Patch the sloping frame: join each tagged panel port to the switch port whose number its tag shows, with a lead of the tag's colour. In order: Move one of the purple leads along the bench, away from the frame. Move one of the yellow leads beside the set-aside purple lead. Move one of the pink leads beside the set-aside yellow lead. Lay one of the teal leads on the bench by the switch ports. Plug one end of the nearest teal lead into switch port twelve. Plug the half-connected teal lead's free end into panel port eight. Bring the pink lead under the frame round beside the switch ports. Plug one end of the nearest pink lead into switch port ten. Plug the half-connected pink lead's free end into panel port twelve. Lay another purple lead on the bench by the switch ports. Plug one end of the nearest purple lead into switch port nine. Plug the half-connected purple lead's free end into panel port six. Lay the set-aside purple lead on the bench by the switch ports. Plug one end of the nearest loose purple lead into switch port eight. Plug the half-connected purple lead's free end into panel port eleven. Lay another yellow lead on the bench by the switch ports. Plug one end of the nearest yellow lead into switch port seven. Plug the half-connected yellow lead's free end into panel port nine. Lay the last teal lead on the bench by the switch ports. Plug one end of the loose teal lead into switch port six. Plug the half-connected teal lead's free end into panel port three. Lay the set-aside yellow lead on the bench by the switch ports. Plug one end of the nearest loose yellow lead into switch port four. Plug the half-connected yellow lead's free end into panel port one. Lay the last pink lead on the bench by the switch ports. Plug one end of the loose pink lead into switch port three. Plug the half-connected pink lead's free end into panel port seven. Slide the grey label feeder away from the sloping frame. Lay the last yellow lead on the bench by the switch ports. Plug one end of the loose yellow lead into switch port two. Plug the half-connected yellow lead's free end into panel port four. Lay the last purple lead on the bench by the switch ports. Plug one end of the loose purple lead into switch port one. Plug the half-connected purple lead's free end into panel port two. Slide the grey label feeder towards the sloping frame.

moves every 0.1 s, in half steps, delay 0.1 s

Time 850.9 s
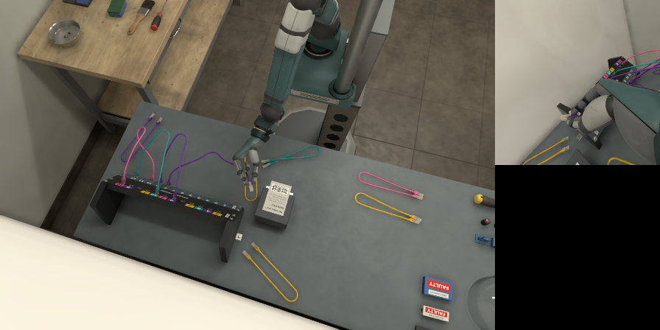C568 R490756339516538409401501484002t515535624i516557627m507545564e533664432

hold
hold
hold
R487500506500502500500
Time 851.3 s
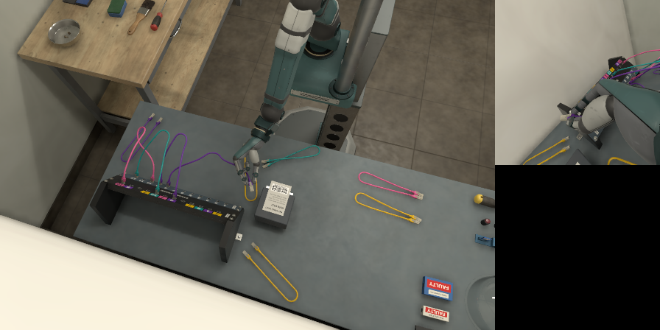C568 R491756338516538409401501483002t515534625i516557627m507545564e533664432

R468500513500506500500
R447500518500510500500
R433498523500514500500
R422498528500516500500
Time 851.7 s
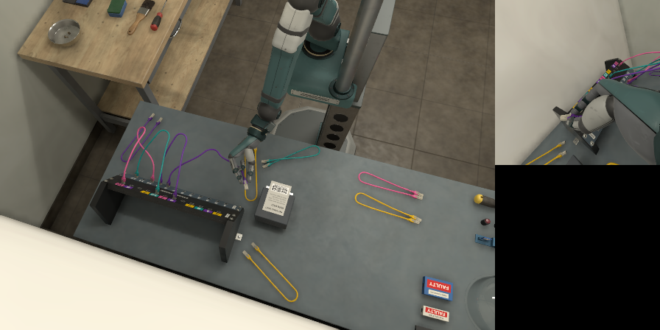C568 R485756340512538408401501487002t515534625i516557627m507545564e531664433

R417500530500516500500
R414502529500516500500
R413500530500516500500
R417498530500516500500
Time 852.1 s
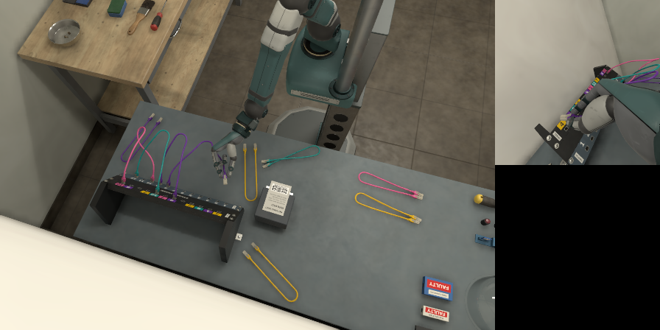C568 R470756345504537407400502497002t515534625i516557627m507545564e526666434

R426500530500514500500
R442500523500510500500
R458500515500508500500
R478500510
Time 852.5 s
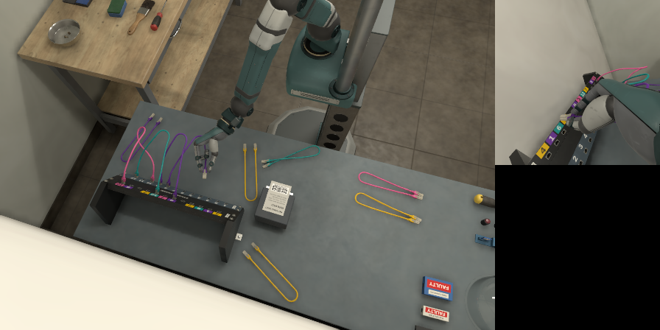C568 R454756350494537407400502507002t515534625i516557627m507545564e520668436

hold
hold
hold
R485500501502502499500
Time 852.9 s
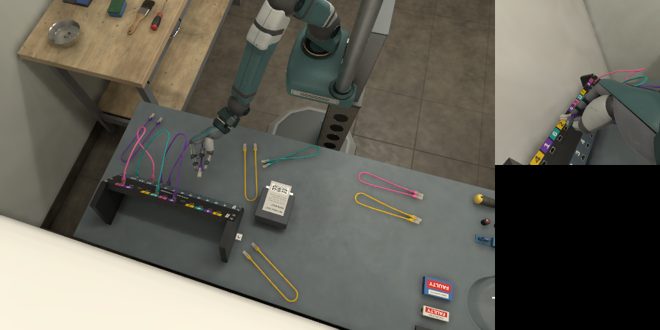C568 R450756351492537408400502509002t515534625i516557627m507545564e519668436

R467500500504504500500
R446500499508506498500
R431500499510506498500
R419500501510508498500t502510498i502488496
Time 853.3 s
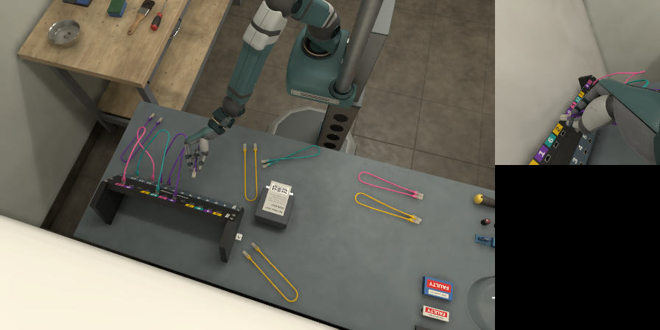C568 R446756351491539409401502511002t515534625i516557627m507545564e517669436

R412502502512508497500t502512497i502486495m500500499
R408502501511508495500t502513496i502484494
R409500503511508495500t501515495i502484494
R409502503512506497500t502517494i503483493
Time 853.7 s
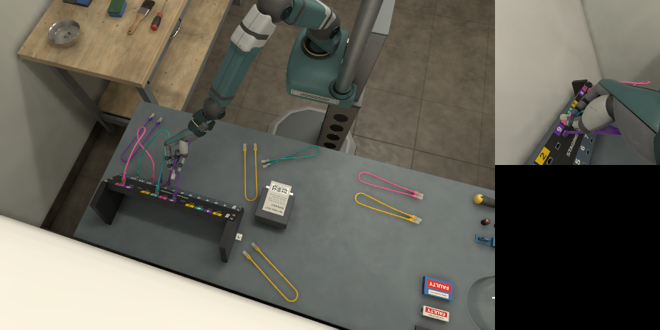C568 R429757351488547412401504516002t516534625i516556626m507545563e511674435

R409502503512506497500t502519494i504481493
R409502503509506496500
R409500503509506496500t501518494
R409502503511506495500t502517494i496481491
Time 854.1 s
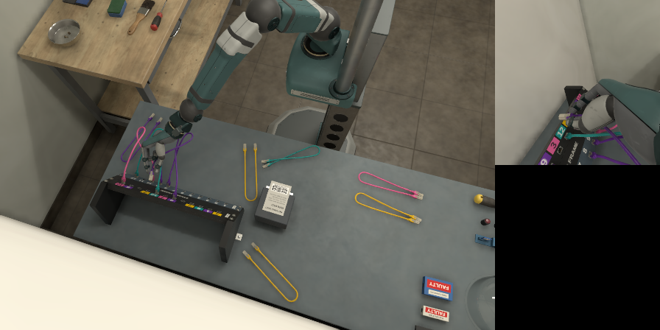C568 R408758350485554417402506521001t516535625i524555627m507545563e503682434

R413508503509504496500t505517494i494481491
R435524507508504498500t505517494i494484493
R459538511t504511496i497492496
R479540512502502499500
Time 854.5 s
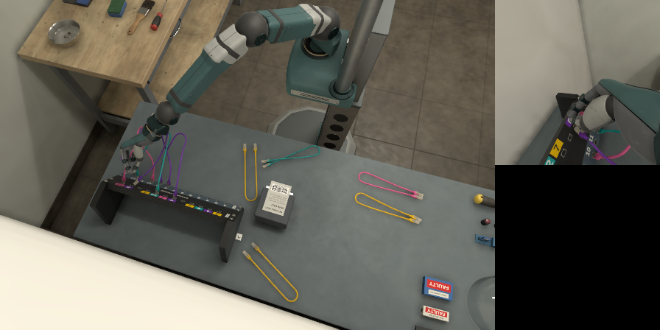C568 R391760351485561422403507524000t512543622i521546623m507545563e495694432

R492536511i499491496
R499522507
hold
hold
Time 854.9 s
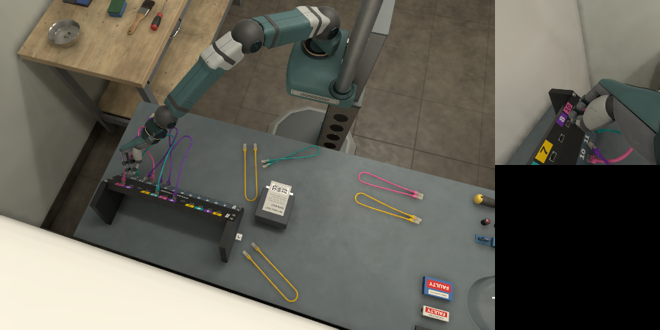C568 R388768352484561423404507525000t510543622i519546624m507545563e492699432

Rt507509497i501492496m500500499
R500500500t505501500i500499500m500501497
R504502505498502496500t505499500i500503500m500500499
R509506514495508489500t505492501i499510502m500499505
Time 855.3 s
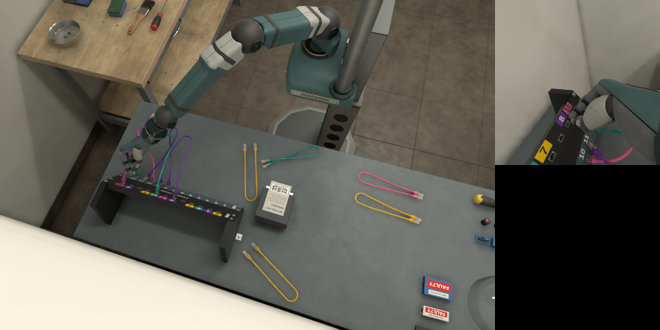C568 R388768352484561423404507525000t510543622i518546623m507545562e492699432

R515508526491514482500t504487501i499518502m500499507
R519512535490518474500t504486501i499518502m499499511
R522520536489520472500t501491501i498512501m499500506
R519526531490520474500m500500506
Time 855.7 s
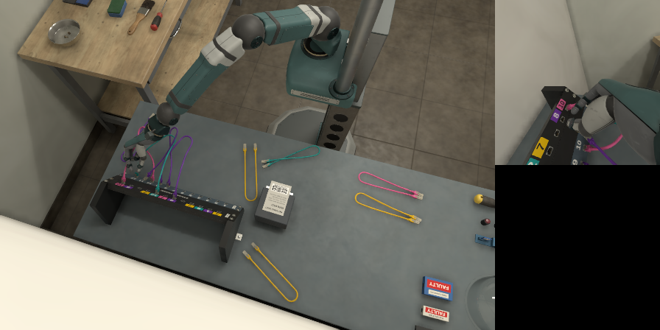C568 R390769356485559421407518531003t514533623i517559626m507544567e493696434

R511532524492518477500i499501500m500500502
R505534515493514481500
R502534510495512485500m500499501
R502534510496512486500t501501500i499499499
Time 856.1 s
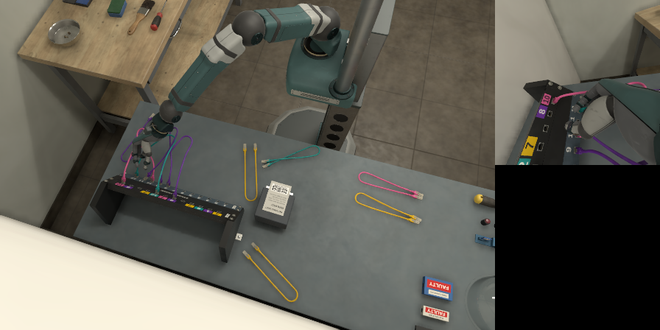C568 R394776362484556419417537542014t514527624i516567626m506544573e493695435

R501534511494512487500
R501532511495512489500
R502530508497510488500
R502528508497510488500
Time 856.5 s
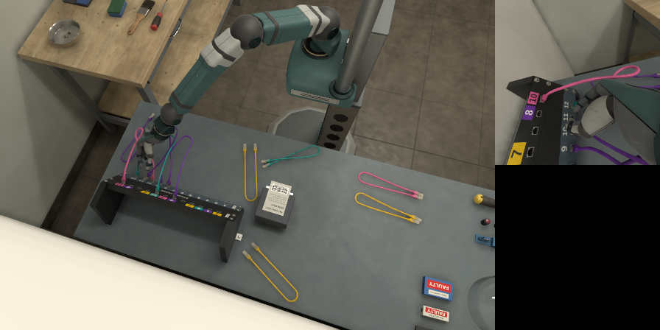C568 R394782364482555418425546547012t515527624i515565625m506543574e492698434

R501520506
hold
R500502500499500498500
R500500500m500501500
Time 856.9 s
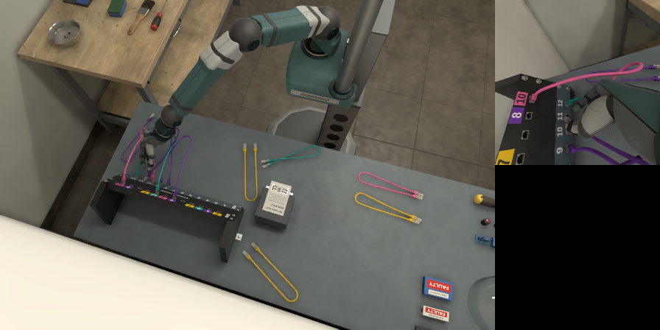C568 R394787365481554418430551550012t515528624i515565625m506543574e491700434

hold
R501500502500500500500
hold
hold
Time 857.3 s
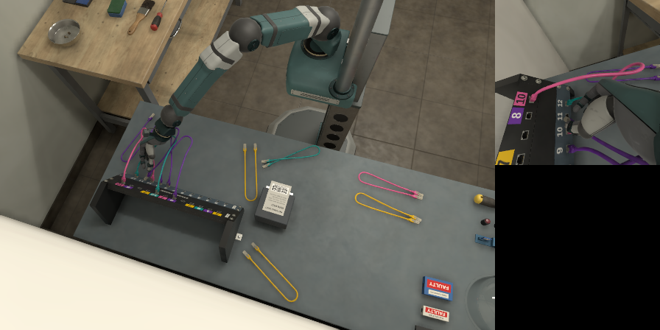C568 R394787365481555418430551550012t515528624i515565625m506544574e491700434

hold
R499506494m499500501
R499512487
R499516483500498500500
R500516482
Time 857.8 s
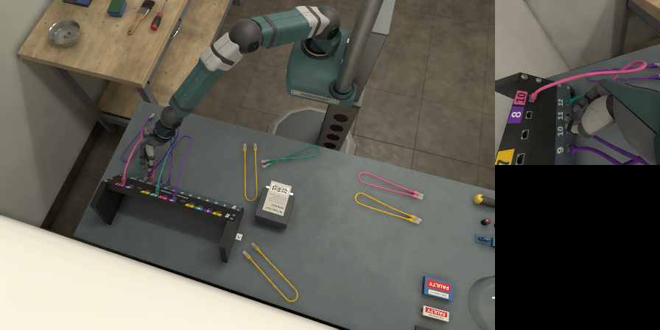C568 R394788364482555418430551550012t515528624i515566625m506544575e490701433

R503516488500498500500
R505516491m500499500
R506514493
R506514495m501499500
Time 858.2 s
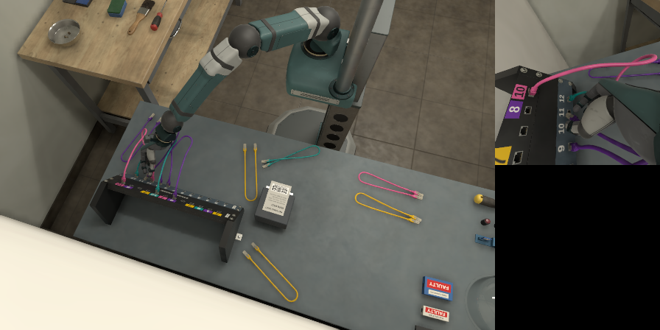C568 R394791361483555418430551549012t515528624i515566625m506544575e490704432

R504510498m501500500
R502504499
hold
hold
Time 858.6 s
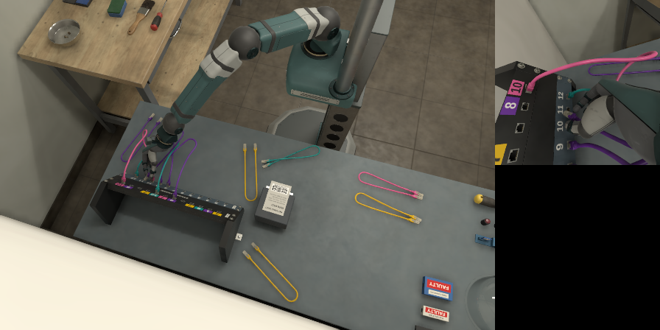C568 R395793361483555418430551549012t515528624i515566625m507543575e490705431

Rm500501499
hold
hold
Rt500503500i500496500
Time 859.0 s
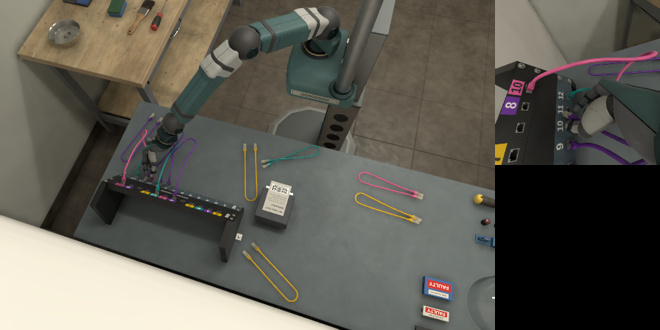C568 R395793361483555418430551549012t515528624i515566625m507544574e490705431

hold
R503500501t500503500i500496500
Rt500503500i501496500
Rt500503500i501496500
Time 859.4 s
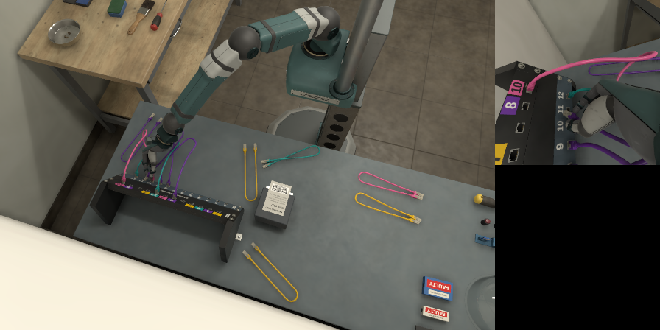C568 R395793361483555418430551549008t515530624i515562625m507544574e490705431

Ri501496500
Rt500498500i500497500
Rt500505499i500494498
R500500500t501512497i502489496m500500497
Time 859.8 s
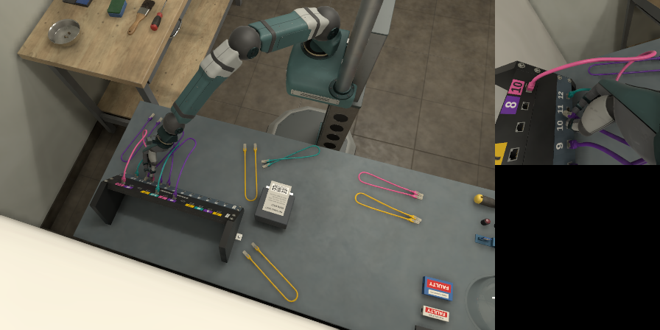C568 R395793361483555418429551549005t515531624i516559626m507544574e490705431

Rt501517495i502485494
Rm500500497
Rm500500497
Rm500500497
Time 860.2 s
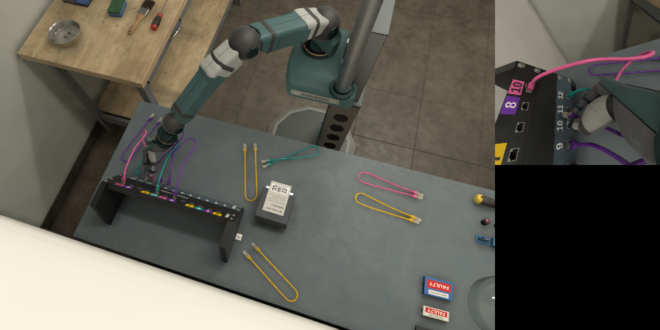C568 R395793361483555418430551549002t515533624i516557625m507544571e490705431

Rm500500497
Rm500500497
hold
Rm500500497
hold
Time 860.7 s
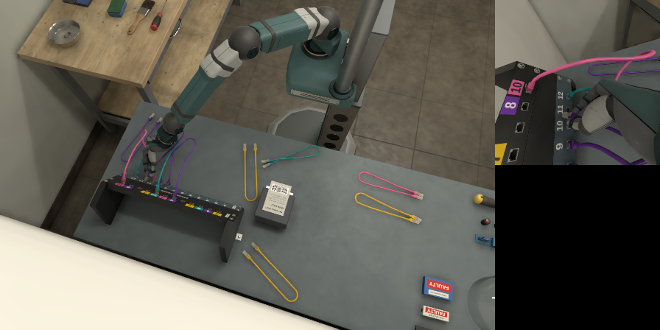C568 R395793361483555418430551549002t515534624i516557625m507544567e490705431

hold
Rm500500497
hold
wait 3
R501500497
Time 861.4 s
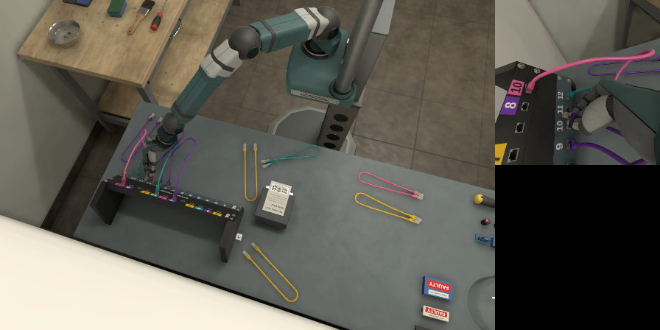C568 R395793361483555418430551549002t515534624i516557625m507545563e490705431

hold
hold
hold
R503492501
R503482501501500502500
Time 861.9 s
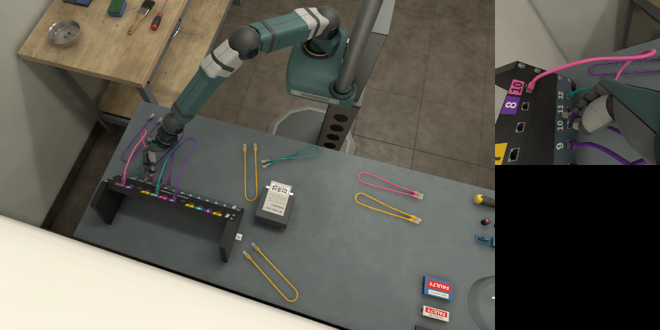C568 R395793361483555418430552549002t515534624i516557625m507545563e490705431

R501474502502496504500
R500472500504492509500
R496468497507486514500
R497468495509480520500
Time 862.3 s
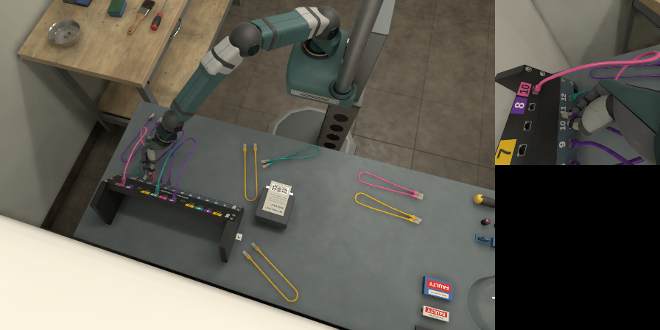C568 R395789361484555418427549547002t515534624i516557625m507545563e491702432

R497468493511478524500
R496468491512478525500
R492466488512478525500
R489464485515478526500
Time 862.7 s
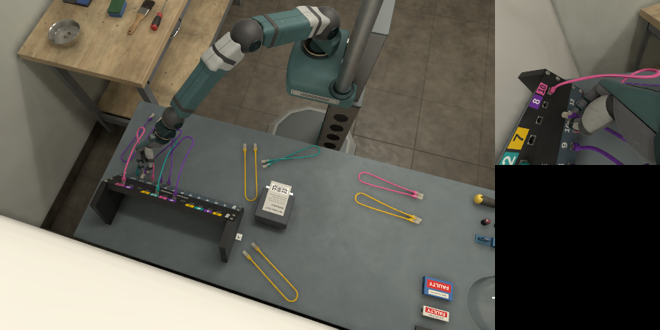C568 R394782359487559420414532539002t515534624i516557625m507545563e492699433

R485464483515478526500
R484466481514480524500
R484476481510484522500
R487484482508488516500
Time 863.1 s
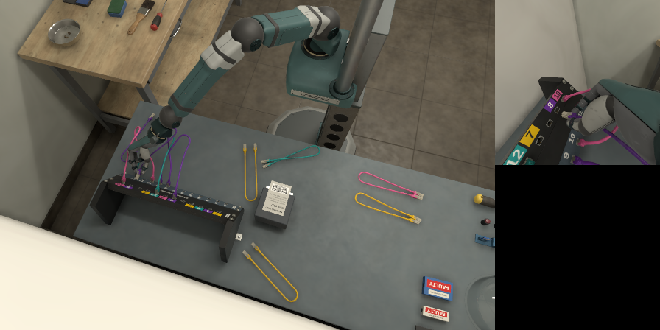C568 R392775356487565425404512527002t515534624i516557625m507545563e492699433

R491498485504492509500
R494508487502496504500
R498508492
hold
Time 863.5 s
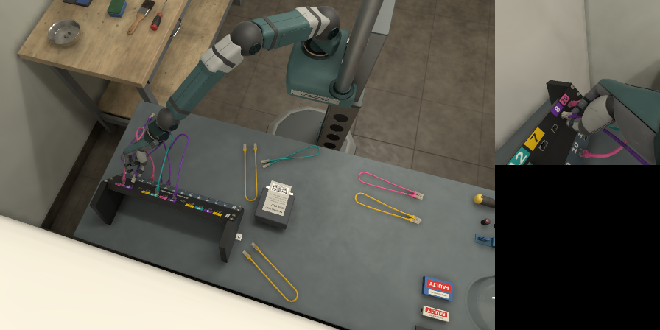C568 R389774353487567427402503521002t515534624i516557625m507545563e491702431

R500500500
hold
hold
hold
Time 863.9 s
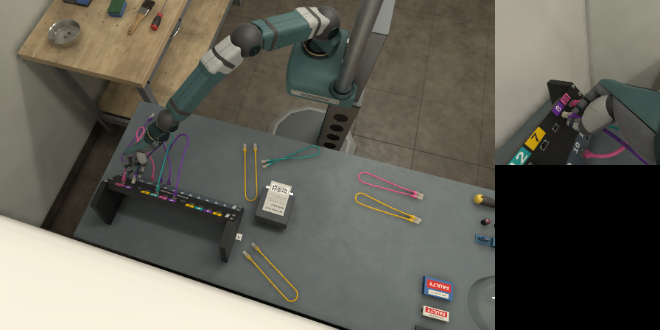C568 R389775352487567427402503521002t515534624i516557625m507545563e491702431

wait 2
R497500499506500495500
R494500501510498489500
R493502499509498491500
R493504499505500496500
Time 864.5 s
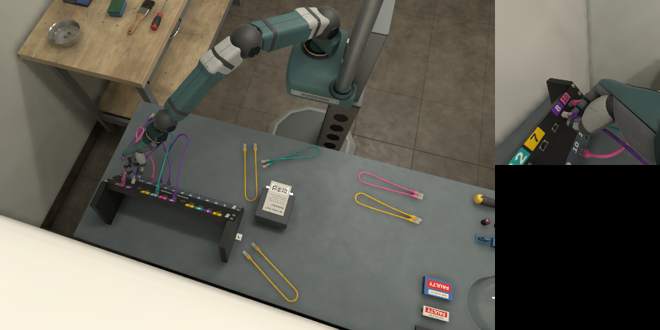C568 R389775352489569428402505521002t515534624i516557625m507545563e491704431

R497506499
hold
hold
R500498500500500500500
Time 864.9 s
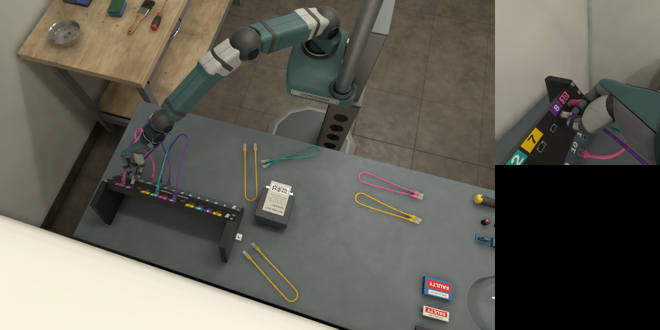C568 R388776352491571430402508521002t515534624i516557625m507544563e490706431

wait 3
R499502498
R498502496501498502500
R498504496
R498504496
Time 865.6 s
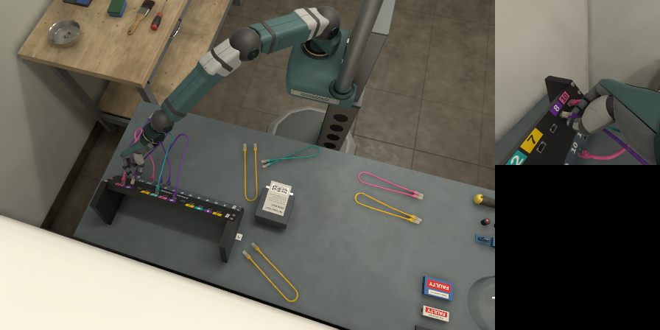C568 R388776352491571430402508520002t515534624i516557625m507544563e490706430

hold
hold
hold
R501500497499500498500
R501502497
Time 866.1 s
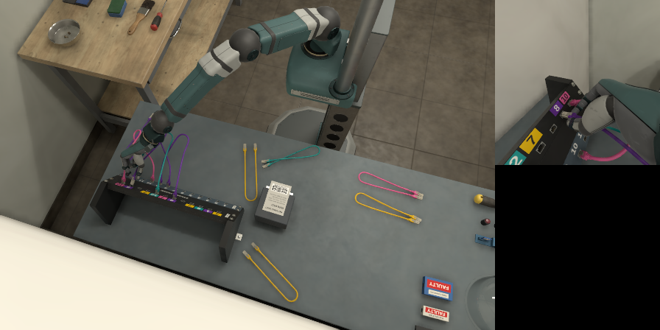C568 R387777352491571431402507520002t515534624i516557625m507544562e490707430

R499502498
R499504498
hold
hold
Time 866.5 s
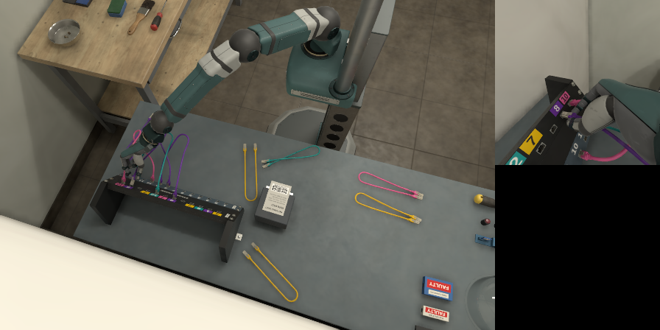C568 R387777352491571430402508520002t515534624i516557625m507544562e489707430

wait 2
R499502498
R498502496
R498504496
hold
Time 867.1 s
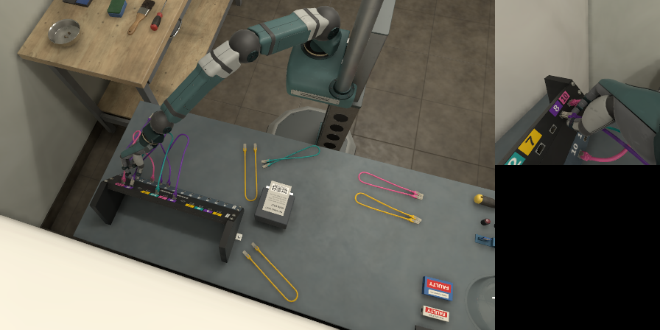C568 R387777352491571430402508520002t515534624i516557625m507544562e489708430

R500504496
hold
R501504493
hold
hold
